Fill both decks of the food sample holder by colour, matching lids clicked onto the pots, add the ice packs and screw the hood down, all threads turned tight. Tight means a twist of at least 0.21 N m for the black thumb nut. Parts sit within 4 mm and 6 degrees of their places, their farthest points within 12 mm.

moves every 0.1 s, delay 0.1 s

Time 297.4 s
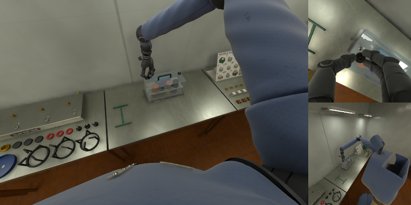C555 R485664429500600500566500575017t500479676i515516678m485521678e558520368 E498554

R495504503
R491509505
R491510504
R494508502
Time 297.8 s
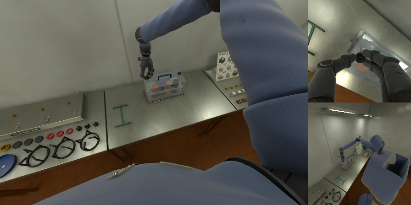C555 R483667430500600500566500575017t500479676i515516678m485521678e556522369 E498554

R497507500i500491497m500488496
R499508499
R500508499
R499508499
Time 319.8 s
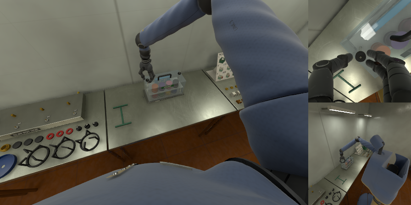C555 R482673431500600500593500464036t500470677i515528678m485529678e550524369 E498554

R499498498500445500500t500501500m500499500
R500498498500448500500t500505499i500497500m500496499e482491496
R500499498500452500500t500501500i500499500m500499500e492499499
R500499498500453500500t500507498i500495499m500494498e498504501
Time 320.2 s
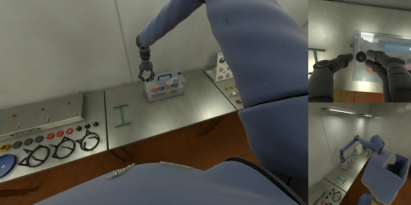C555 R482673431500600500591500542032t500472676i515527678m485527678e542515366 E498554

R500499498500453500500t500502500i500497500m500498500e499505501
R499499498500460500500t500505499i500496499m500496499e500507502
R499499498500477500500t500498501i500501501m500501501
Rt500503501i500497501m500497501e503509503
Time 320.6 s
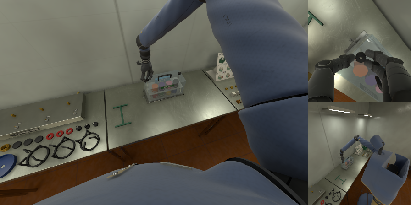C555 R482673430500600500552500585026t500476676i515524677m485524677e542515366 E498554

Ri500497501m500497501
Rt500504500i500495500m500495500
R499498499500500500500t500505500i500500499m500501500
R498499498500507500500t500506498i500495498m500495498
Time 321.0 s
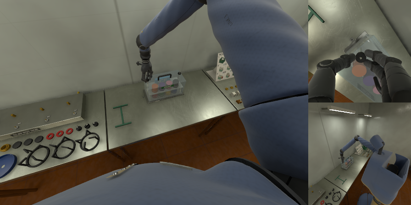C555 R482673430500600500547500589022t500478677i515522679m485522679e543516366 E498554

R498499499500527500500t500513495i500488496m500488496
R499499500500545500500t500520491i500481494m500481493
R499499499500553500500t500520491m500481493
R499499499500555500500t500520491i500482494
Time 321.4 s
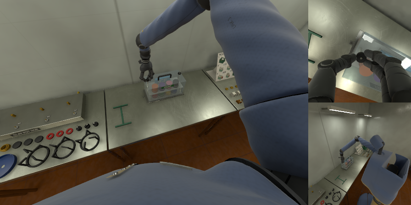C555 R482674431500600500581500558017t500481676i515520678m485521678e548520368 E498554

R499499498500554500500i500484494
R499499498500554500500
R499499498499554499500
R499499498499554500500
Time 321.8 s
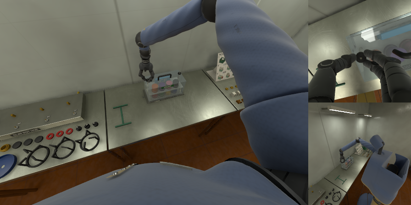C555 R482674431500600500598500480017t500480676i515520678m485520678e556530370 E498554

R499499497500554500500e510524503
R499498497500554500500
R498499497500552499500
R498499497499552500500
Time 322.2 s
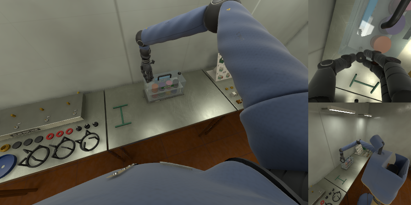C555 R482674431500600500554500416017t500480676i515519678m485519678e562539371 E498554

R498498497499552500500
R498499497500551500500
R498499497500551500500
R498498497500551500500
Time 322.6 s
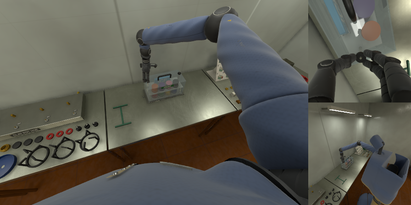C555 R482674431500600500478500402017t500480676i515519677m485519678e566549372 E498554

R498498498500551500500e500517501
R497499498500551500500
R497499498500551500500
R498499499500550500500
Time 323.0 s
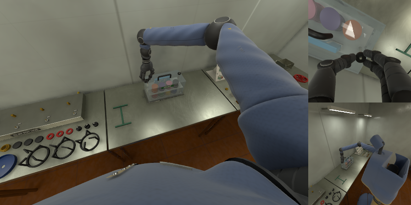C555 R483674431500600500417500444017t500480676i515518677m485521678e568557372 E498554

R498498501500537500500t500522490i500490496m500481493
R498499501500517500500
hold
R497498501
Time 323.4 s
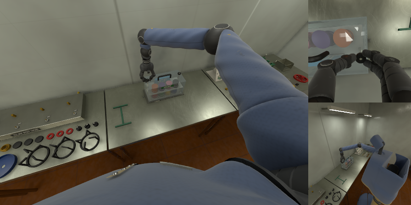C555 R483674431500600500401500483015t500480676i515516676m485521678e570563372 E498554

Re495498501
R497498501500510500500e495491500
R497498501500523500500e491483502
R498498501501532500500e492477502
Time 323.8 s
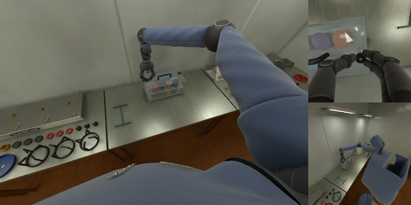C555 R483673431500600499400500493015t500480676i515516676m485521678e569560372 E498554

R498498501501535500500
R498498501501535500500
R499498502501536500500t500522490i500492497m500479492e491481500
R500498503500527500500i500496499m500478492e489472501
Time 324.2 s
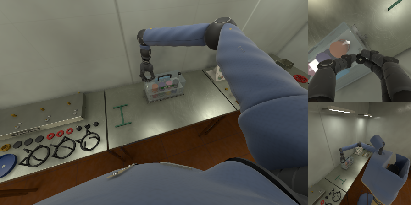C555 R483674431500600500409500542013t500481676i515511675m485522678e569557373 E498554

Ri500493497m500480493
R501498504500504500500
R502498504
Rt500520491i500495497
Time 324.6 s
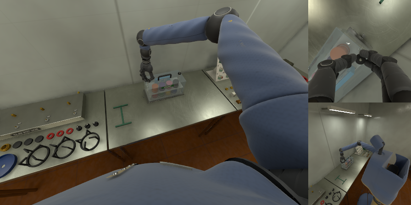C555 R483674430500600500417500556013t500481676i515509675m485524678e567550373 E498554

Rt500510496i500498498m500490497
R502497504t500499500i500501500m500499500
R502496504t500498500i500502500m500501500
Rt500497500i500503500m500502500
Rt500497500i500504500m500503500
Rt500493500i500516501m500507500
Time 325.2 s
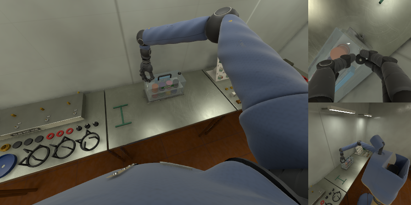C555 R483674430500600499418500557017t500478676i515510675m485525678e567550372 E498554

R502497504501490500500i500521502m500508500
R501497505501474500500t500495501i500524503m500508500
R500497504501464500500i500521503m500504501e489486500
R498499500500461500500t500500501i500506501m500500501e487486500
